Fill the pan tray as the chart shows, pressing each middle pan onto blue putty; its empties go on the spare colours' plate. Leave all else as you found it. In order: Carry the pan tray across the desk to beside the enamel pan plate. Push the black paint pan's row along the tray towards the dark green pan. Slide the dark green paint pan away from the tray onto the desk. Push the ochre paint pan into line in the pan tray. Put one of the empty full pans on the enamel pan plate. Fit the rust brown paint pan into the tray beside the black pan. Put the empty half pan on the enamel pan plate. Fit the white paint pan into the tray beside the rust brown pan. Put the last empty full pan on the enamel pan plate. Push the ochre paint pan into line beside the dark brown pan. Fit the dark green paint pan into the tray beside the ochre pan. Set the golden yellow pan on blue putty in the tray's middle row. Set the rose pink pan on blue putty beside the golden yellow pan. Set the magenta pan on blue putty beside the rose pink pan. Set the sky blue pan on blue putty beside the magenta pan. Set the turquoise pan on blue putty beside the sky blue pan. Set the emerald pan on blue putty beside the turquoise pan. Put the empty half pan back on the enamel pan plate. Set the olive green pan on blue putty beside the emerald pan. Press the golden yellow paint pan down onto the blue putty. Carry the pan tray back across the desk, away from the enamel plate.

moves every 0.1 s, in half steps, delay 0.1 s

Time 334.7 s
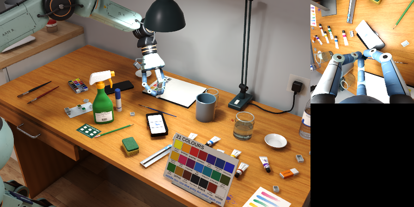C535 R497684541520586453463551578008t500491644i513505646m487504645e415592534

R420480568504502514500
R416490566500508514500
R412502564496510516500
R412510560494512514500
R410520556494512512500
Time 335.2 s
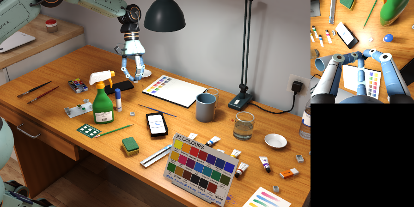C535 R474679560508589455459544580008t500490644i513505646m487504645e406585542

R410528554494508512500
R412532556496502510500
R412534556498498506500
R412534554500496506500
R412536556500492506500
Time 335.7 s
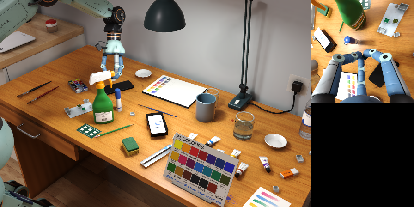C535 R449687575498587451459544580008t500490644i513505646m487504645e398588552

R414538556502490504500
R414540556502490504500
R414538554502488504500
R414540554504488502500
R422536550504488502500
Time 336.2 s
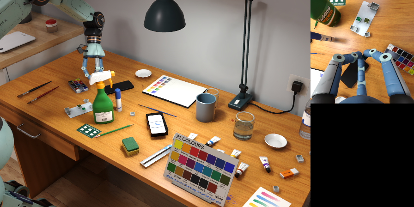C535 R425697590499587451450542575008t500490644i513505646m487504645e387591562

R432532544504488502500
R448526536502490502500
R462518526502494502500
R480510514
R494502502
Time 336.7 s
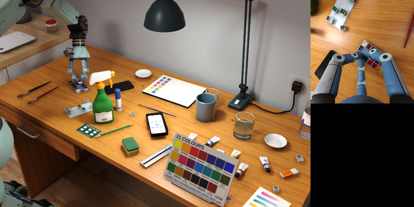C535 R408705602503588453442540571008t500491644i513505646m487504645e378595569

hold
R500500500
hold
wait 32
R500502500500498500500
R500510500500496500500
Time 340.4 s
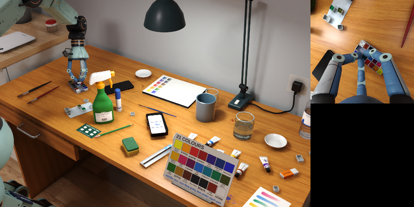C535 R407705602503588453442539571008t500490644i513505646m487504645e378595569

R498518498502494500500
R498516498
R500510500
R500506500504498494500
R500504500510500486500
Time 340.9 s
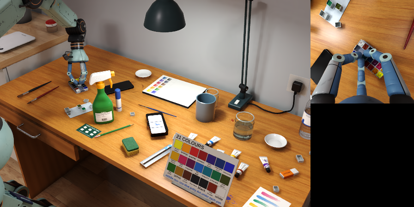C535 R407709602505589455440539570008t500490644i513505646m487504645e378597570

R494504498514500478500
R492504496514500476500
R492502500512500484500
R494502502506500492500
R498504500504500494500
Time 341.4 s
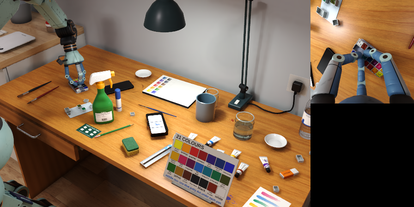C535 R406710602520591465446540574008t500490644i513505646m487504645e374589568

R498506500504500494500
hold
hold
hold
hold
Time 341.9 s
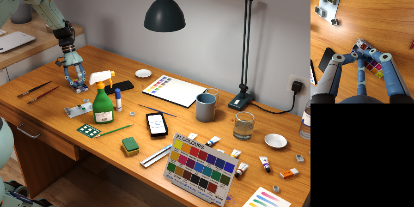C535 R405711602523591466448541575008t500490644i513505646m487504645e373588569

hold
hold
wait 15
Rm506500498
R500500498t500497501i497501499m503502499
Rt500492502i501504500m499505501
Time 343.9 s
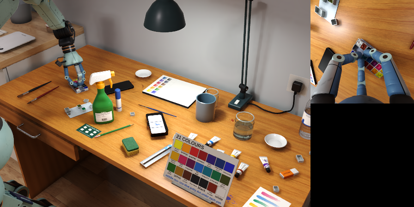C535 R405711602523591466448541575008t500490644i513505646m487504645e373588569

Rt500490502i504505501m496506501
Ri505505501m496505501
Ri505505501m495504501
Ri505504501m495504501
R502500500m495504502
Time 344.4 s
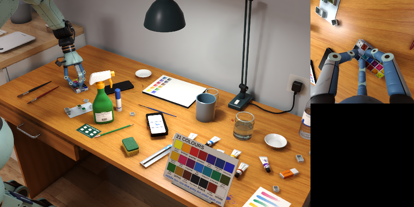C535 R405711601523591466448540575020t500481646i515508646m485508645e373588568

R502498500i504504502
R500492498
R502486494500504500500
R504484484500518500500i499499500m500500501
R508482472500534500500m502498499
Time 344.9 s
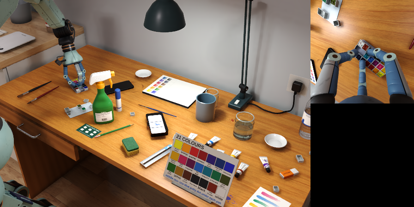C535 R406709601522591466449540576027t500480646i519512647m481512647e373586568

R514480458500548500500i498498499m502498499
R516480448500558500500
R518482442498564500500
R518484440498564500500i499499500
R518490436500564500500
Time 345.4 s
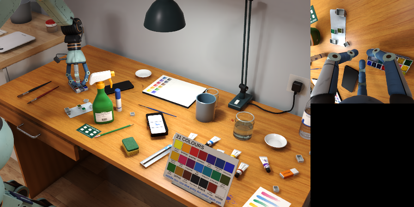C535 R409704589505591460489540591024t500480646i518511647m482510647e379582562

R520496434500566500500
R518502436500566500500
R518506436498566502500
R518510436500564502500
R518516438500564500500
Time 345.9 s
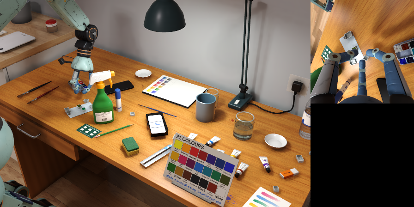C535 R413703571480591464544541580024t500480646i517510647m482510647e391578552

R516518444500560500500
R512518452500550500500
R508516464498538500500
R506510478498524500500
R504504490500512500500
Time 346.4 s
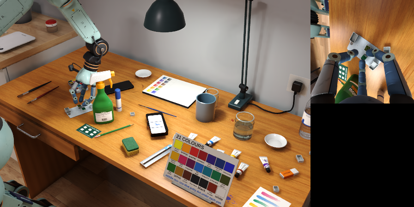C535 R416708557465591479578541547024t500480646i517510647m482510647e400578542

hold
hold
R500506494
R502510486
R502512488
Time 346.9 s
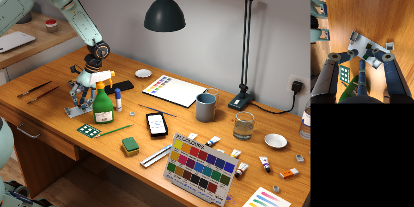C535 R417709556464591481580541543024t500480646i517510647m482510647e402578541

R502512496
R500512500
R500510500
hold
hold
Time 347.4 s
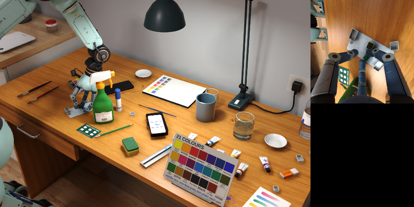C535 R417712554464591481580541543023t500480646i517510647m482510647e403580541

hold
Rt500504500i496498500m504498500
R502502502
Rt500504500i496497500m504498500
Rt500504500i499500500m500500499
Rt500501500i498499499m502499499
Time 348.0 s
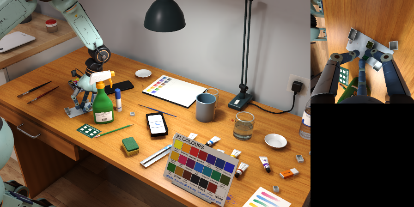C535 R418712554464591481580541543017t500484646i515507647m485508647e403580541

R502500500t500503498i494497497m506497497
Rt500503498i492496496m508496497
Rt500504498i492497497m508496497
Rt500502499
R500496500
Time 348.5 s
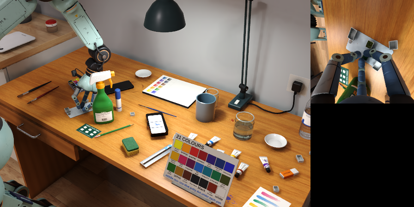C535 R418712554464591481580541543010t500489644i513505646m487505646e403580541

R500486500
R502474504
R516470516498496502500
R532470532494494504500
R548462546490490506500
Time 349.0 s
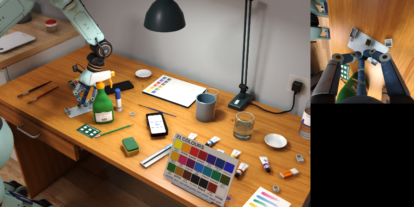C535 R420706557463591479579542544009t500489644i512505646m487505646e402578541

R560454554490486508500
R570448554490484506500
R578446548490480506500
R586446538490476504500
R590450524494472500500
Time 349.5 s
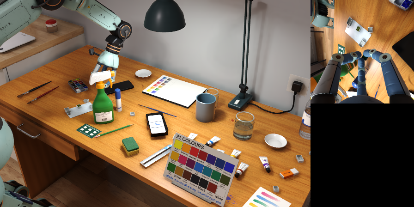C535 R439692570463586465569551551009t500489644i512505646m487505646e405589546

R590454502498468498500
R590460478500466496500
R586470458504464492500
R578478442508464492500
R574486432508464494500
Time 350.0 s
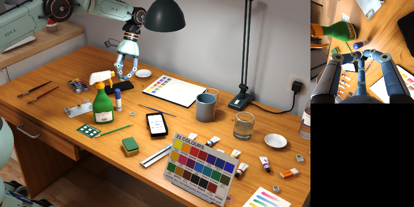C535 R463682565478587456552548571009t500489644i513505646m487505646e411600545

R574492428506464496500
R576502424500468498500
R574510424492474498500
R566526426482480500500
R558538430474486502500
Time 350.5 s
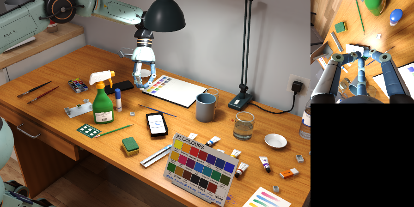C535 R484682545493587452530548582009t500489644i512505646m487505646e416597536

R550548426472492504500
R544552420478496502500
R538548410492496502500
R534540404506496502500
R532536404516496502500
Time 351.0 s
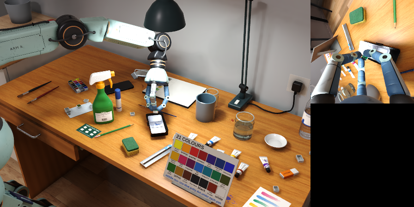C535 R497694522494578438523561575009t500489644i513505646m487505646e424618529

R530534404522494504500
R526530406524494504500
R522524416524496504500
R516516436522496502500
R510512454516498502500
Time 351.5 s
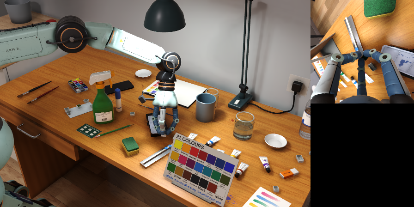C535 R504703497493589455518546587009t500489644i513505646m487505646e430613512

R506506476508498500500
hold
R500498502500500500500
hold
hold
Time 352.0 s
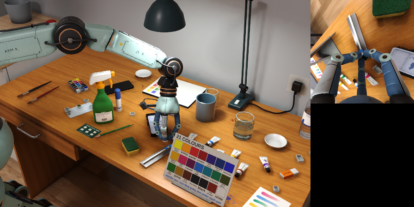C535 R505704493493591460516541590009t500489644i513505646m487505646e431611507

hold
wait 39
R502506486
R502512474
R502514472
R502514480
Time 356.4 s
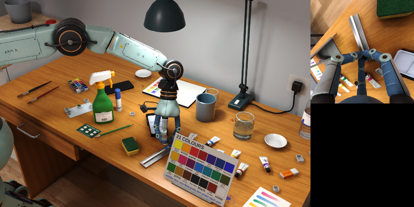C535 R505705490493591460516541590009t500489644i513505646m487505646e431612505

R502512490
R502510496
R500508500
R500506500
R500506500
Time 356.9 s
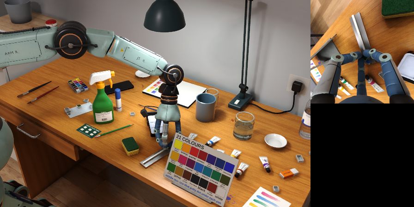C535 R506708488493591460516541590009t500489644i512504646m486504646e432614504

hold
R498498498
R500492502498500502500
R502484518494494504500
R502478540488488506500
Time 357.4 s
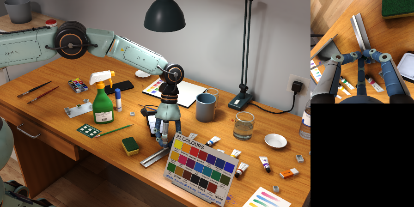C535 R506707488492591459515542590009t500489644i512504646m486504646e432614504

R502470562482484506500
R500466580478478508500
R494462592478474508500
R488462598478474508500
R480460602482474506500
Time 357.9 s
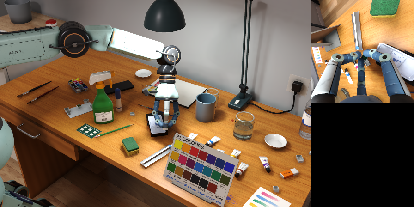C535 R505697508496582442495557582009t500489644i512504646m486504646e429619517

R470466600486474504500
R460468598492476504500
R452474594498478504500
R442478592504478504500
R434482586510480504500
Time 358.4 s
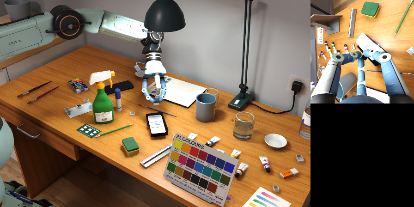C535 R495688535508577436475563573009t500489644i512504646m486504646e421611534

R430484582512484506500
R426488580512486508500
R422494578510486510500
R420498576508488510500
R418504570502492510500
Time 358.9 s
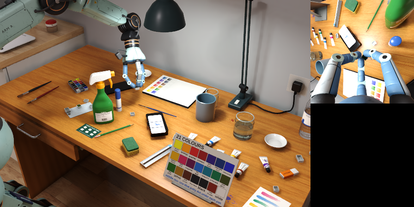C535 R475686558513583445459554573009t500489644i512504646m486504646e408593544

R414510564498494510500
R412516560496496510500
R408522554494498510500
R408528552496498508500
R410532554500498508500
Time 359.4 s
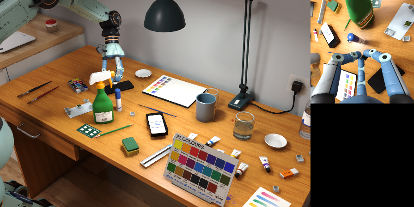C535 R450690574508582443451553569009t500489644i512504646m486504646e398591554

R408534554504498508500
R410534552506498506500
R410534552508496506500
R412536552508496508500
R420534548510496508500
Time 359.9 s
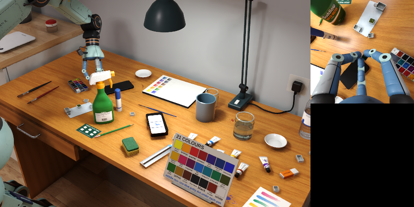C535 R425699589505585447446547570009t500489644i512504646m486504646e387592563

R430530542510498506500
R446522532508498504500
R460516522506498504500
R480508512
R494502504
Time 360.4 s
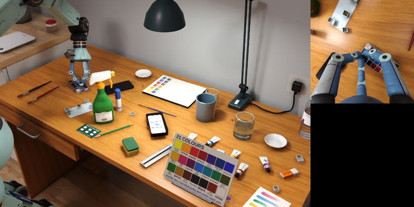C535 R410706598503588453442540571009t500489644i512504646m486504646e380594568

hold
hold
hold
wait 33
R498510502
R498518502
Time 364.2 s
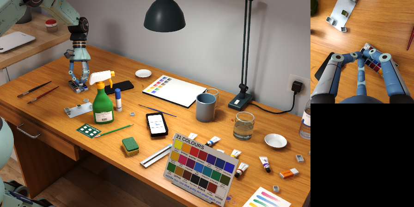C535 R409706599503588453442540572009t500489644i512504646m486504646e380594568

R498518502
R500510500500500498500
R500506500504498492500
R498504500510498486500
R494504498514500480500
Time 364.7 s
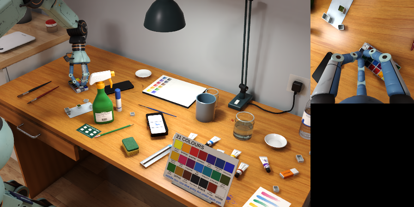C535 R409710599507589455444540572009t500489644i512504646m486504646e379596569

R492504496516502476500
R492502500512500482500
R496502502506500492500
R498504500504500494500
R498506500504500494500
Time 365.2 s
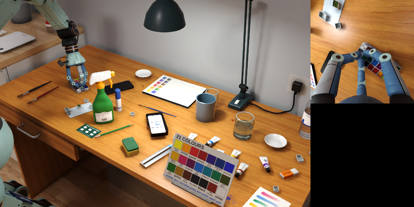C535 R408711599520591464450541576009t500489644i512504646m486504646e375588568

hold
hold
hold
hold
hold
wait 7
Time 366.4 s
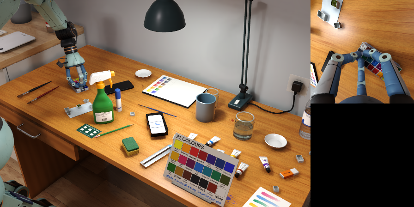C535 R408711599522591466451541577009t500489644i512504646m486504646e374588568

hold
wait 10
R500500498t500497501i497501498m503502499
Rt500493502i502504500m499505500
Rt500490503i506506501m496506501
Ri506506501m495506501
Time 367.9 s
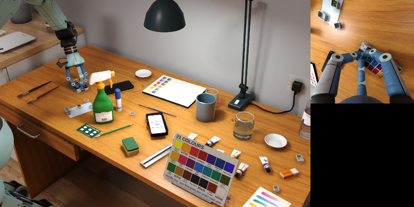C535 R408711599522591466451541577011t500487645i513505646m486505645e374588568

R500502500t500496501i507506502m494506502
hold
Ri506505502m495505502
Ri506505502m494505502
R500502500i506506503m494506503
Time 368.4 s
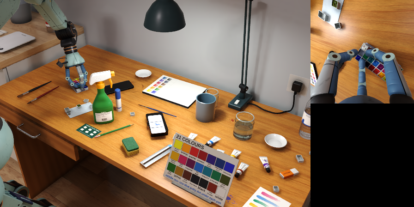C535 R408711599522591466451541577022t500479647i516509645m484509645e374587567

R500500498
R500494498m495505503
R502488496500504500500m495504502
R506484484500516500500
R512480470500530500500i498498499m502498499
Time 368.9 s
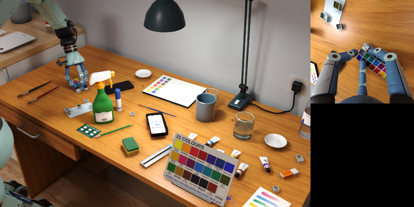C535 R408709598521591465452541578031t500479647i521514648m479514648e374586567

R518478454500544500500i497497499m504497499
R520480442500554500500m504496499
R522490432500560500500i498498499
R524504430498560500500
R522514438498556500500
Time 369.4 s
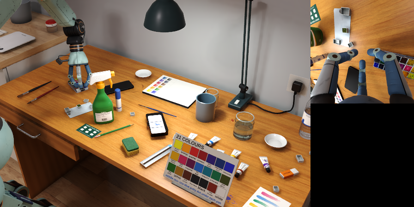C535 R412704585505592460489540591027t500479647i519512647m481511647e381581560

R518520450500550500500
R512520462500538500500
R508516474500524500500
R504510488500512500500
hold
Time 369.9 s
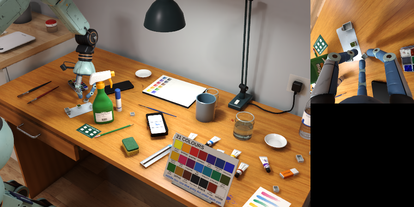C535 R416709572489591461526540588026t500479647i518511647m482510647e391582555

hold
hold
R508506496
R514512492
R510514494
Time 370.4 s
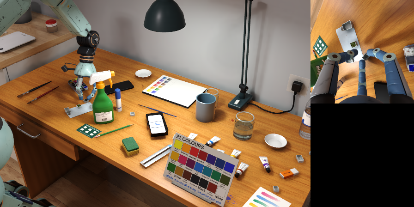C535 R417710571488591461528541587026t500479647i518511647m482510647e392583555

R502512498
R500510500
R500508500
R500506500
hold
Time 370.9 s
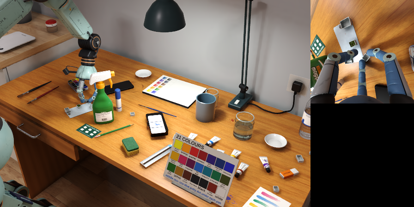C535 R418713571488591461527541587025t500479647i518511647m482510647e393586555

hold
Rm499502500
hold
Rt500505500i496497500m504499500
hold
R500502502t500505500i496497500
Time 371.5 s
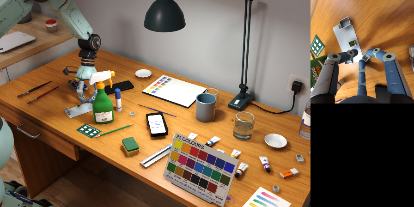C535 R418713571488591461527541587024t500480647i518510647m483509646e393586555

Rt500501499i498499499m501500500
R500502502t500502498i495498497m504499498
hold
Rt500502499
hold
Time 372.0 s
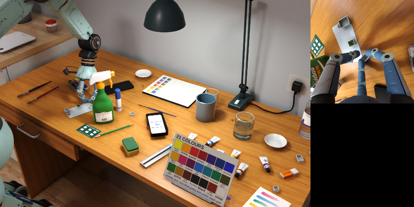C535 R418713571488591461527541587016t500486645i516508646m484507646e393586555

hold
R500500502
hold
hold
R502500500
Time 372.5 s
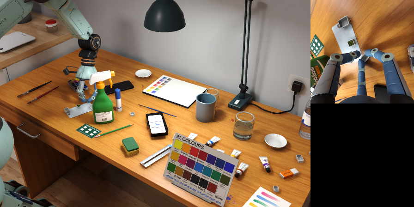C535 R418713571488591461527541587015t500487645i516507646m484507646e393586555

R502498500
R500494500
R500484500
R498474500
R496478494500508502500
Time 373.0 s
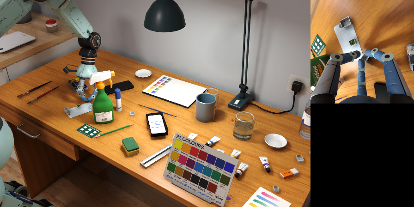C535 R418711571488591461527540587015t500487645i516507646m484507646e393585555

R492488484498518502500
R488490478498528500500
R486490472500534500500
R484492468500536500500
R482494468500538500500
